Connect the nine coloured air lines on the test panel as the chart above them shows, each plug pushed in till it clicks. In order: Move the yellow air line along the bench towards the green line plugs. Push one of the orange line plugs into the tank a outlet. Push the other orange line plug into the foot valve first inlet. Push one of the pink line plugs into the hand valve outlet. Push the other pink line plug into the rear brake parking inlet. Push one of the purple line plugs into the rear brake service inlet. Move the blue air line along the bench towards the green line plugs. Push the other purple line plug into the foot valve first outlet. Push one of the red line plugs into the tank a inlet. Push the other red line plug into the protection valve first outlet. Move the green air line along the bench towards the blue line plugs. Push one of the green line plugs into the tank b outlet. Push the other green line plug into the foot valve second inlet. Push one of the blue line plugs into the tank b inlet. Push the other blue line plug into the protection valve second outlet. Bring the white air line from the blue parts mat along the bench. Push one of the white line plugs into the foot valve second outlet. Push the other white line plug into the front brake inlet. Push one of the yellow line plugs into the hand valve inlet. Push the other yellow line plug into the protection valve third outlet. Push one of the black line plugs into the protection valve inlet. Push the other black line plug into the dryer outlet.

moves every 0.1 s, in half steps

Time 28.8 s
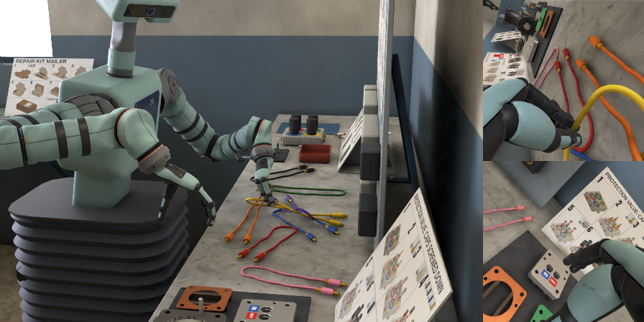C516 R470616543500600500598500480081t513490603i518589604m503590605e376577525 L516649661532594487519507598000t512468606i518457606m503455607e475635747

L501448502t501489497i499506498e533474504
L501448502t501488496i499507497m501506497e533472504
L501448502t501486496i499508497e532470502
L501448502t501486496i499509497e532468502
L503448501t501485495i499510496m500507496e532468499
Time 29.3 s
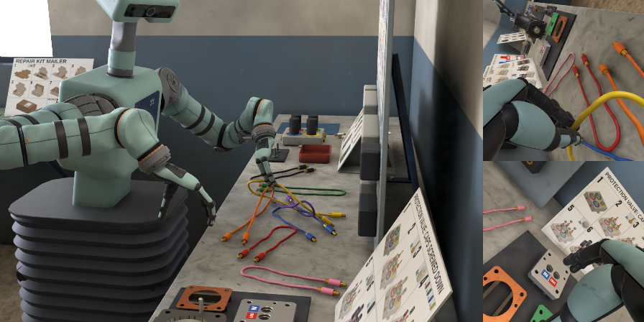C516 R470616543500600500598500480081t513490603i518589604m503590605e376577525 L517635661532594487519507598000t513467606i518456606m504454607e484627749

L503448501t501484495m500508496e532466499
L502446499i498510496e531464500
L503446501e530464499
L503448501t501483494i498510496e528464497
L503450501e527464498
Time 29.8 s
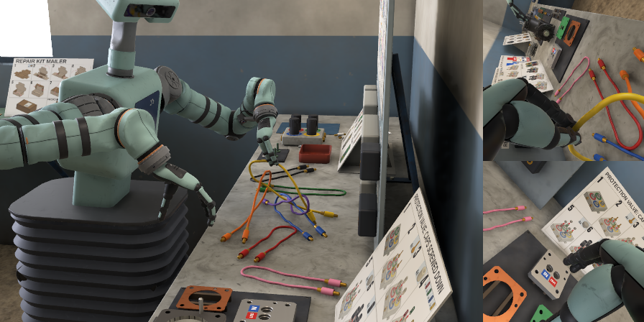C516 R470616543500600500598500480081t513490603i518589604m503590605e376577525 L518622661532594487519507598000t512467606i518457606m503455607e493617749

L503454501e522468498
L501462502
L498476501
L498490501
hold
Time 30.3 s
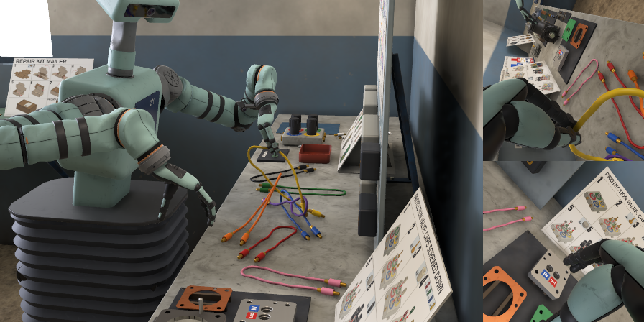C516 R470616543500600500598500480081t513490603i518589604m503590605e376577525 L518614661532594487519507598000t512467606i519457606m503455607e497611748

hold
hold
hold
hold
hold
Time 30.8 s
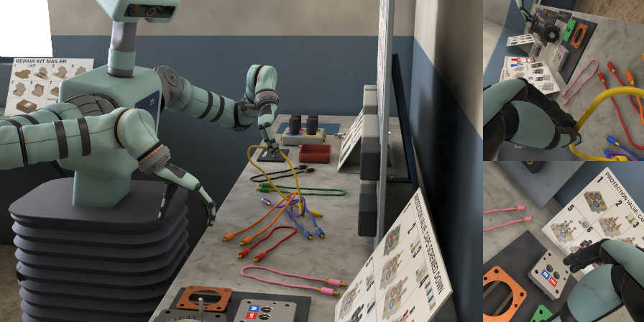C516 R470616543500600500598500480081t513490603i518589604m503590605e376577525 L519614661532594487519507598000t512467606i519457606m503455607e497611748

hold
L501484502
L505468501
L510456501
L510450501
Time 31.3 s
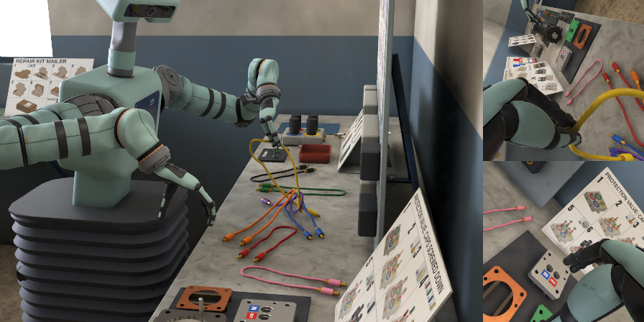C516 R470616543500600500598500480081t513490603i518589604m503590605e376577525 L520608660532594487519507598000t512467606i519457606m503455607e499607748

L511446503
L511446503e518466492
L513446502e519468489
L513446502e517464490
L512446505
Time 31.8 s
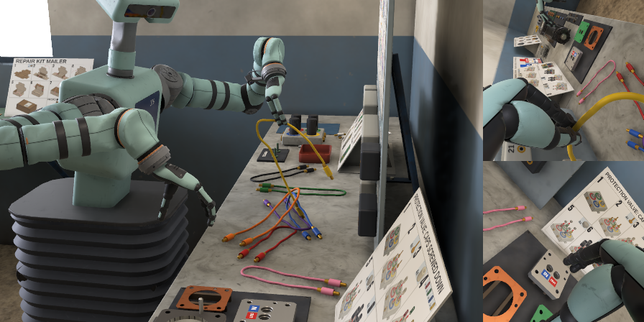C516 R470616543500600500598500480081t513490603i518589604m503590605e376577525 L524594661532594487519507598000t512467606i519457606m503455607e504596746

L512444505
L512444505
L510446506
L509446507
L510446508
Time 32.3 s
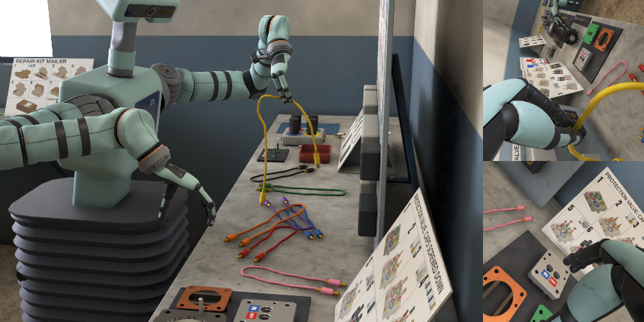C516 R470616543500600500598500480081t513490603i518589604m503590605e376577525 L527580662532594487519507598000t512467606i519457606m503455607e507584745

L510446508
L508446509e507468489
L506446510
L505446509
L505450509
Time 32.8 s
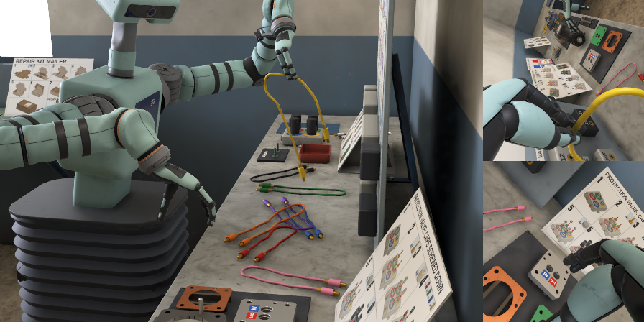C516 R470616543500600500598500480081t513490603i518589604m503590605e376577525 L530565664532594487519507598000t512467606i519457606m503455607e509574742

L502460508
L500476504
hold
hold
hold
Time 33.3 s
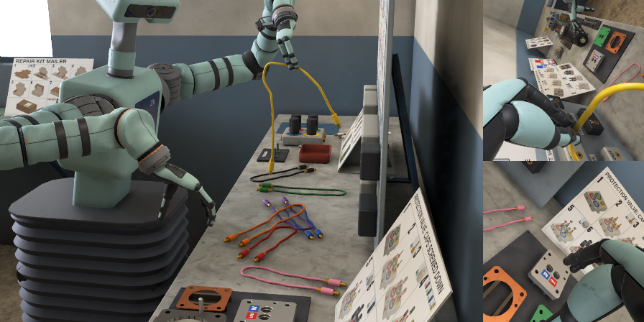C516 R470616543500600500598500480081t513490603i518589604m503590605e376577525 L531560664532594487519507598000t512467606i519457606m503455607e509570742

hold
hold
hold
hold
hold
